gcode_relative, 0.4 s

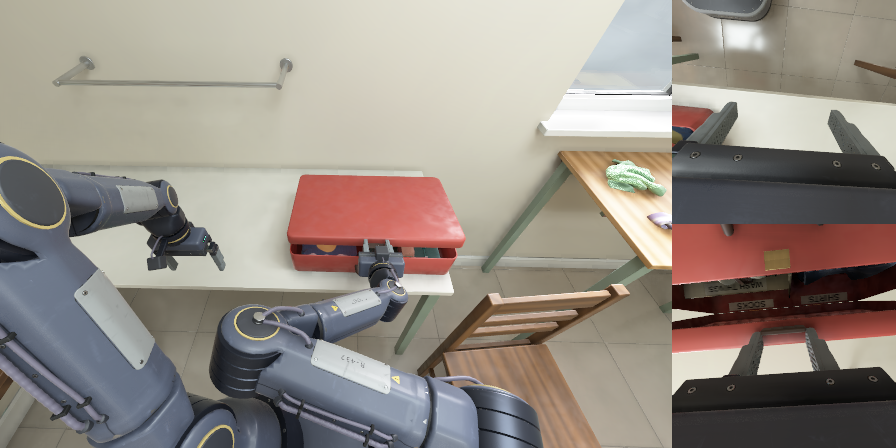R 513 -114 177, 93 -2 -38, 3 100 1, 50. L 412 341 231, 0 0 -100, 1 100 0, 108. Base. Head 0 50. Camera 50 2 822, 64 0 -77, 0 -100 0

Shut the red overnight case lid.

T1 G91 G1 X0.1 Y0.0 Z-0.8 A-0.1 B-0.2 C0.0 S40.0
